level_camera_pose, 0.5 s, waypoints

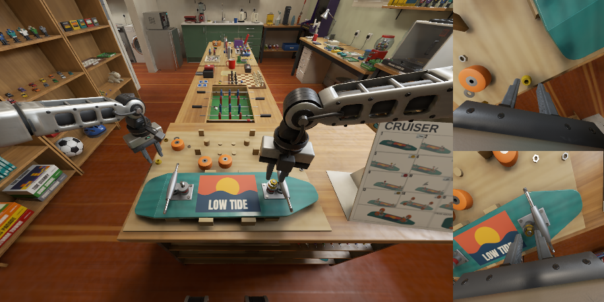R 137 350 250, 0 100 0, 98 0 -22, 25. L -274 424 394, 0 100 0, -67 0 -74, 35. Base. Head 0 45. Camera 473, 0 71 71, 100 0 0
R534588313500600500598500478025 L431606348500600500433500426035 B500500500 E500500

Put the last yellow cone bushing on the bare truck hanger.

L431614350500600500433500426035 E499500
